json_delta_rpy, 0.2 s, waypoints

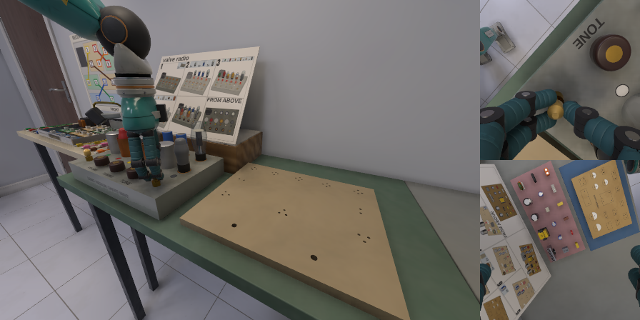R 297 -365 334, 0 1 -100, 0 100 1, 126, tips 0 -75 146, 12 74 147, -12 74 147. L 252 433 70, 1 0 -100, 48 88 0, 4, tips 0 10 145, 12 -11 146, -12 -10 146. Base. Head 49 23. Camera 168 70 234, 61 69 -39, 75 -66 0

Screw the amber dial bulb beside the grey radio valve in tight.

{"right": {"position": {"x": 0.0, "y": -0.2, "z": 0.0}}, "left": {"position": {"x": 1.6, "y": -1.4, "z": 0.0}, "rotation": {"roll": 0.4, "pitch": -0.2, "yaw": -28.2}, "grip": 0.00, "thumb": {"thumb_x": 0.0, "thumb_y": -11.3, "thumb_z": -5.1}, "index": {"index_x": 0.0, "index_y": 8.5, "index_z": -3.1}, "middle": {"middle_x": 0.0, "middle_y": 8.4, "middle_z": -3.0}}}
